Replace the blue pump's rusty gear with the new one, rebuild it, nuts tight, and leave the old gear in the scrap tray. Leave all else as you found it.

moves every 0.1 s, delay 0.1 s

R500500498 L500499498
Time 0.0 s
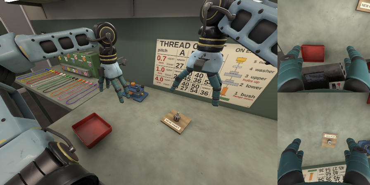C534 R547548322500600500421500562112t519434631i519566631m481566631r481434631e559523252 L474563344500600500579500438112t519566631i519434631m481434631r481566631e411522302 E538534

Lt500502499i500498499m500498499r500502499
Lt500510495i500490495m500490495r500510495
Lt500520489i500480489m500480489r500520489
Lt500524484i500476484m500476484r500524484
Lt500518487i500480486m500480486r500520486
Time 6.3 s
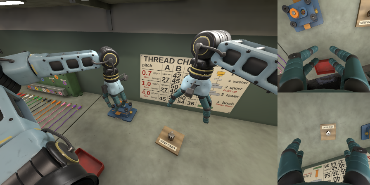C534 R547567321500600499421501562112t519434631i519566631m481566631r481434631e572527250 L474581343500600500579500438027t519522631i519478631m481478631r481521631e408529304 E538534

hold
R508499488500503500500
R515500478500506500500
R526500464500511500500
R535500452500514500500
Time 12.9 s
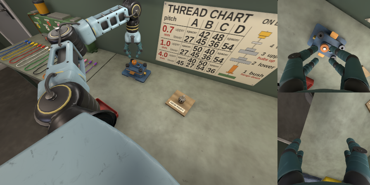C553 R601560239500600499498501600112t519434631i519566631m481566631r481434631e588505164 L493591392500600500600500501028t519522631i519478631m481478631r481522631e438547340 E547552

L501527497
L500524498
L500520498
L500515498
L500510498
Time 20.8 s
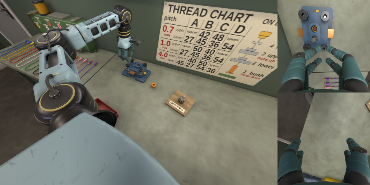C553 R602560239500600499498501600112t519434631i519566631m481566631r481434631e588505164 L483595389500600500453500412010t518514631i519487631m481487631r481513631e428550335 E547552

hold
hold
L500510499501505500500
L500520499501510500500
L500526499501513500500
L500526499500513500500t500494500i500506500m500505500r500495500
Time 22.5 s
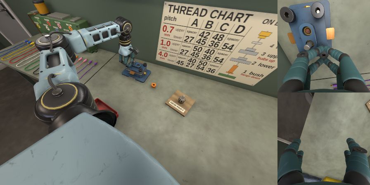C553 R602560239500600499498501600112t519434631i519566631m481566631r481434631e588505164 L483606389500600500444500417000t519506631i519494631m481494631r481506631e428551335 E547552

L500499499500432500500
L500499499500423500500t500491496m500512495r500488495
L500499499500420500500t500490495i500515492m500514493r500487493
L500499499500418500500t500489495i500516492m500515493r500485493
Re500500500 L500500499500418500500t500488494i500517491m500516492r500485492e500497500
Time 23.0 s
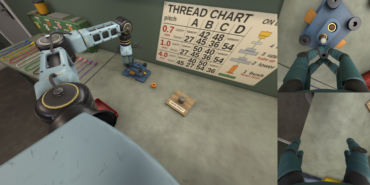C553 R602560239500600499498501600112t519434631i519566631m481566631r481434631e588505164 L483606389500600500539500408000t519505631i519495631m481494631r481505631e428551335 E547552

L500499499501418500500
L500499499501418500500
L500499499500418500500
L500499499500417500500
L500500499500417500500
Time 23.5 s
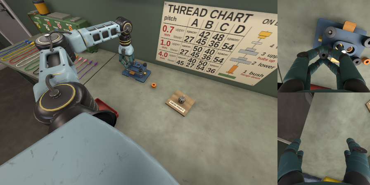C553 R602560239500600499498501600112t519434631i519566631m481566631r481434631e588505164 L483606389500600500599500483000t519505631i519495631m481494631r481505630e428551335 E547552

L500500499500417500500
L500500499500418500500
L500499499500418500500
L500500499500418500500
L499500499500418500500
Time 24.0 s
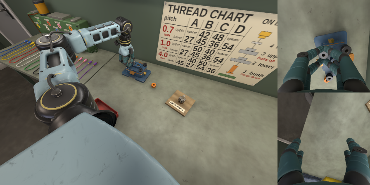C553 R602560239500600499498501600112t519434631i519566631m481566631r481434631e588505164 L483606389500600500549500587000t519505631i519495631m481494631r481505630e428551335 E547552

L500500499500418500500
L500499499500418500500
L500499498500418500500
L500499499500417500500
L500499499500417500500e500497500
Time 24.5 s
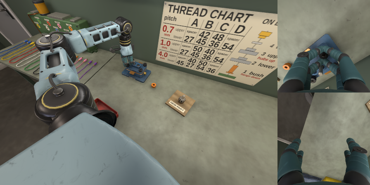C553 R602560239500600499498501600112t519434631i519566631m481566631r481434631e588505164 L483606389500600500443500582000t519503630i519496630m481496630r481503630e428551335 E547552

Re502502500 L500499499500417500500
L500499499500418500500t499491495i500515492e500497500
L500499499500418500500t499495497i500509495m500509495r500493496
L500499499500422500500t499503500i500499499m500499499r500502500
L500500499500443500500t500508501i500492501m500492501r500509502
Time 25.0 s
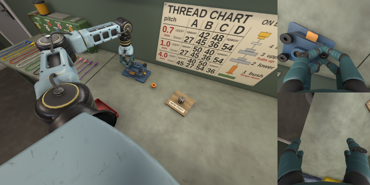C553 R602561239500600499498501600112t519434631i519566631m481566631r481434631e588505164 L483607389500600500401500486000t519504630i519497630m481496630r481503629e428551335 E547552

L499499499501466500500t500509501i500490501m500490501r500510502
Lt500509501i500488502m500490502r500511502
Lm500495501r500508501
Lt500501500i500498500m500499500r500502500
Lt500499500i500501500
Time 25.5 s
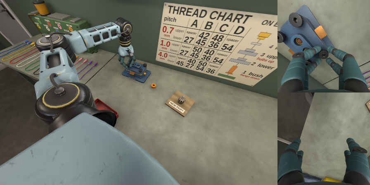C553 R601561239500600499498501600112t519434631i519566631m481566631r481434631e588505164 L483607389500600501409500458013t519515631i519485631m481486631r481515631e428551335 E547552

R501499499 L500499498500505500500r500498500
L500497498500525500500t500499500
L500495498500549500500r500499500
L500495499500568500500
L500496499500578500500
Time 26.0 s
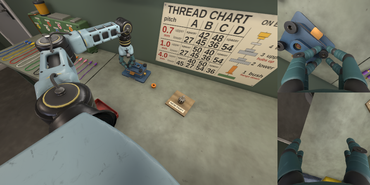C553 R602561239500600499498501600112t519434631i519566631m481566631r481434631e589505164 L483606389500600500400500496010t519513631i519487631m481487631r481513631e428551335 E547552

L500498499500581500500
L500499499500582500500
L500499499500582500500
L500499499500582500500
L500499499501582501500
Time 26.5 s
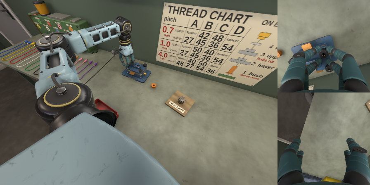C553 R602561239500600499498501600112t519434631i519566631m481566631r481434631e589505164 L483606389501600500452500587010t519513631i519487631m481487631r481513631e428552335 E547552

L500499499501582501500
L500499498501582500500
L500499498500582500500
L500499498500582500500
L501499498500583500500
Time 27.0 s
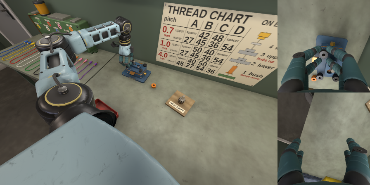C553 R602561239500600499498501600112t519434631i519566631m481566631r481434631e589505164 L483606389500600500557500582010t519513631i519487631m481487631r481514631e428552335 E547552

L502499498500583501500
L501499498500583500500
L499499499500582500500
L499499499500582500500e500497500
L499500499501582500500
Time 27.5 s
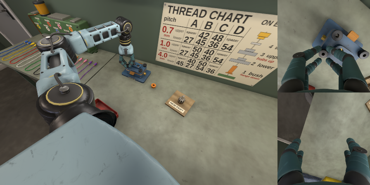C553 R602561239500600499498501600112t519434631i519566631m481566631r481434631e589505164 L483606389500600500599500485010t519513631i519487631m481487631r481513631e428552335 E547553

L500499499501582500500
L500500499500582500500
R500500498 L500499499500583500500
L500500499500583500500
L500501499500582500500t500496501i500506500m500504501r500494500
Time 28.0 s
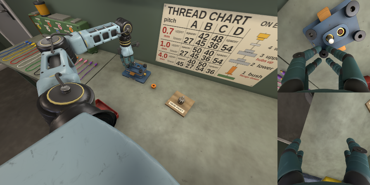C553 R602562239500600499498501600112t519434631i519566631m481566631r481434631e589506164 L483607389500600500540500408010t519513631i519487631m481487631r481513631e428552335 E547552

L500502498500582500500t500496500m500504500
L500503498500578500500t500495500i500506500m500505500r500494500
L500502499500558500500t500494500i500506500m500506500r500494500
L500501499m500505500
L500500499500514500500t500497499i500506498m500504499r500494498
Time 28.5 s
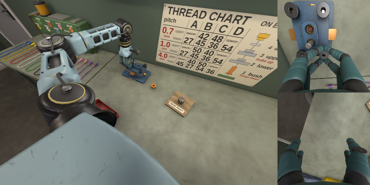C553 R602562239500600499498501600112t519434631i519566631m481566631r481434631e589506164 L483608389500600500442500418000t519506632i519493632m481493632r481507632e428553335 E547552

Lt500493497i500512495m500510496r500488495
Lt500491496i500515493m500513494r500486493
Lt500489495i500518491m500516492r500482491
L500499499500496500500t500490495i500516492m500514493r500484492
L500499499500475500500r500485492
L500499499500451500500
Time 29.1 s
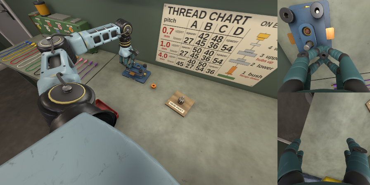C553 R602562239500600499498501600112t519434631i519566631m481566631r481434631e589506164 L483608389500600500441500420000t519505631i519494632m481494631r481505632e428553335 E547552

L500499499500432500500m500515493r500484492
L500499498500423500500i500516491m500515492
L500499498500420500500
L500499499500418500500i500517491
L500499499501418500500t499489495m500516492r500483491
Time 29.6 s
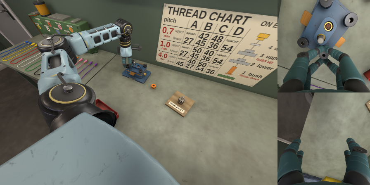C553 R602562239500600499498501600112t519434631i519566631m481566631r481434631e589506164 L483608389500600500517500401000t519505631i519494632m481494631r481505632e428553335 E547552

L500499499501417500500
L500499499500418500500
L500499499500418500500
L500499499500418500500r500484491
L500499499500417500500
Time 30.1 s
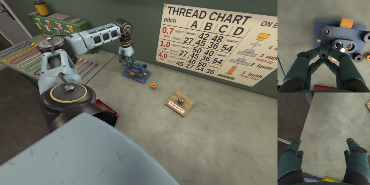C553 R602562239500600499498501600112t519434631i519566631m481566631r481434631e589506164 L483608389500600500598500482000t519505631i519494632m481494631r481505631e428553335 E547552

L500499499500417500500
L500499499500417500500
L500499499500418500500
L500499499500418500500
L500499499500418500500
